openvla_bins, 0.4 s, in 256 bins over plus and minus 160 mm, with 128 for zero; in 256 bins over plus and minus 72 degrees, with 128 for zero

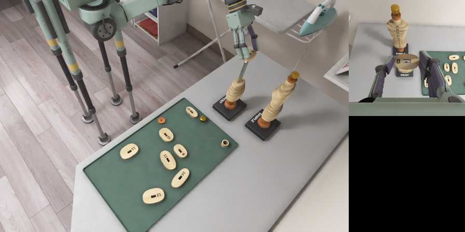R 277 -242 880, 37 85 37, -74 51 -43, 61. Base. Camera 937, 4 -56 -83

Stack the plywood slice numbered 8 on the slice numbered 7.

127 142 148 128 128 128 112 128 128 128
